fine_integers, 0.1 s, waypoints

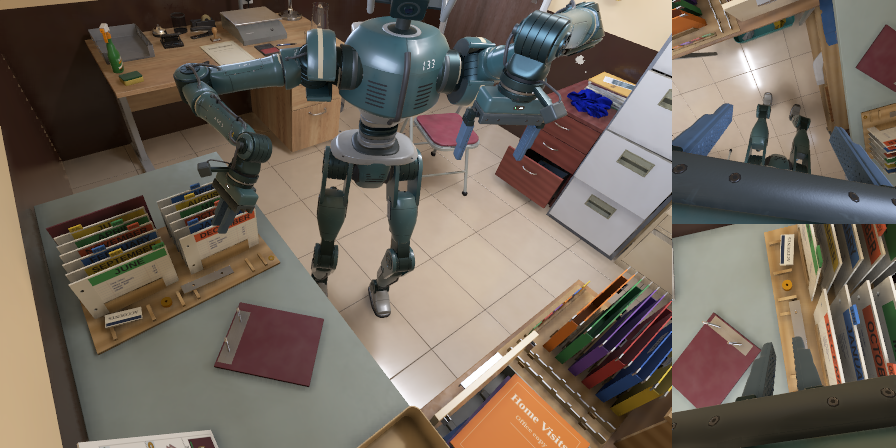R 427 -457 224, 28 -43 -86, -83 -56 1, 20. L 491 84 490, 0 0 -100, 0 -100 0, 110. Base. Camera 1048 -284 889, -68 11 -73, 8 99 8
42679,-45711,22400,24809,-13094,6772,2049,49060,8441,48995,-31393,-8,-11,11000,0,0,0

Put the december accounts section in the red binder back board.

42761,-45616,22352,24706,-13094,6750,2049,49170,8638,48909,-31418,-12,0,11000,-3072,-3205,-423
